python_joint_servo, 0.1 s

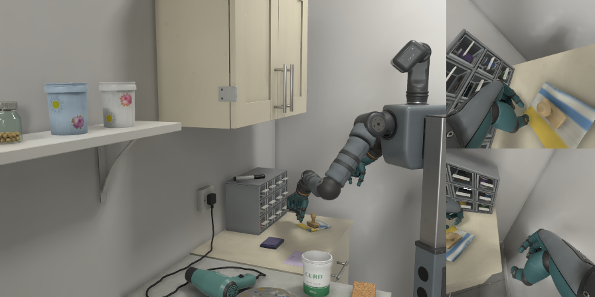R joints 59 28 -82 124 28 -85 84, 380 26 173, -3 17 -98, 99 17 0, 20, tips 15 23 124, 15 71 126, 6 43 75, -10 40 66, -21 39 60. L joints -12 41 -5 109 27 -54 12, 389 287 37, 0 6 -100, -99 12 1, 8, tips 15 -30 125, 15 -62 126, 6 -44 74, -9 -40 66, -21 -39 60. Torso joints 817. Camera -1285 1165 621, 94 -30 -15, -31 -95 -1
right.servo_j([1.024, 0.492, -1.426, 2.171, 0.482, -1.478, 1.473])
right.gripper.move(0.020)
right.move_thumb(0.015, 0.023, 0.124)
right.move_index(0.015, 0.071, 0.126)
right.move_middle(0.006, 0.043, 0.075)
right.move_ring(-0.010, 0.040, 0.066)
right.move_little(-0.021, 0.039, 0.060)
left.servo_j([-0.207, 0.713, -0.094, 1.907, 0.479, -0.948, 0.210])
left.gripper.move(0.008)
left.move_thumb(0.015, -0.030, 0.125)
left.move_index(0.015, -0.062, 0.126)
left.move_middle(0.006, -0.044, 0.074)
left.move_ring(-0.009, -0.040, 0.066)
left.move_little(-0.021, -0.039, 0.060)
torso.move(0.817)

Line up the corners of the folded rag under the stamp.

right.move_index(0.015, 0.071, 0.125)
right.move_middle(0.006, 0.044, 0.075)
right.move_little(-0.021, 0.039, 0.059)
left.servo_j([-0.199, 0.692, -0.116, 1.855, 0.462, -0.904, 0.195])
left.move_thumb(0.015, -0.031, 0.125)
left.move_index(0.015, -0.063, 0.126)
